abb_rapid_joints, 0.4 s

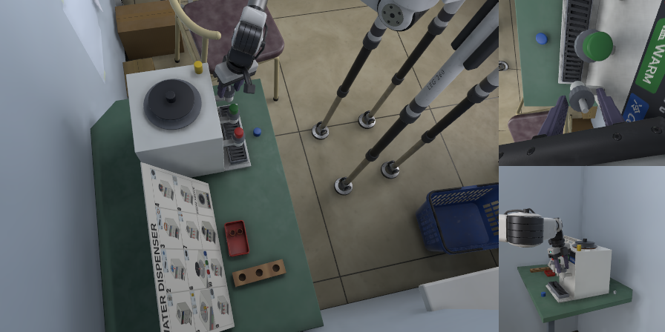R joints 61 89 -91 121 -102 85 134, 702 -14 170, 20 -3 -98, 94 27 18, 47. Torso joints 675. Base. Camera 868 558 1121, -15 -32 -94, -95 30 5
MoveAbsJ [61.3,89.4,-90.9,120.6,-101.7,85.1,134.2], vmax, fine, tool0;
g_MoveTo 46.6;
Set_torso [675.5];
Set_base [0.0,0.0,0.0];

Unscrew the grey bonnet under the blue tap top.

MoveAbsJ [61.4,89.5,-90.9,120.7,-101.8,85.0,134.0], vmax, fine, tool0;
g_MoveTo 24.6;
Set_base [-0.1,-0.1,0.0];
